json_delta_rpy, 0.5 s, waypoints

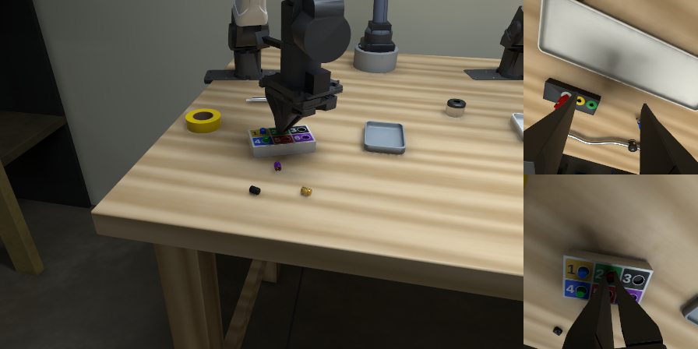R 386 -225 32, 0 0 -100, -56 83 0, 9. L 399 296 112, 7 -5 -100, 2 100 -5, 75. Camera 1003 -233 331, -84 -4 -54, -3 100 -1

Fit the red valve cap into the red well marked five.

{"right": {"position": {"x": 0.7, "y": 0.2, "z": 8.3}, "rotation": {"roll": 0.0, "pitch": 0.2, "yaw": 0.0}, "grip": 0.08}}
